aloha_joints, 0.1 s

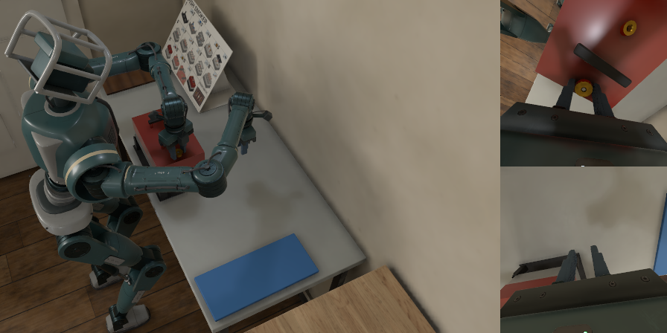R joints 99 35 -94 85 -83 91 50, 522 -176 996, 0 0 -100, -1 -100 0, 28. L joints 90 -1 -84 100 91 -96 -150, 327 -91 980, 0 0 -100, 94 34 0, 33. Torso joints 379. Base. Camera -24 -1195 2319, 31 55 -78, 89 -46 3
[1.565, -0.010, -1.461, 1.738, 1.584, -1.682, -2.616, 0.30, 1.728, 0.615, -1.649, 1.484, -1.444, 1.591, 0.873, 0.25, 0.379, 0.000, 0.000, 0.000]

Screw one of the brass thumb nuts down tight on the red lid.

[1.566, -0.009, -1.460, 1.739, 1.585, -1.683, -2.611, 0.39, 1.728, 0.615, -1.649, 1.483, -1.444, 1.591, 0.872, 0.25, 0.379, 0.000, 0.000, 0.000]
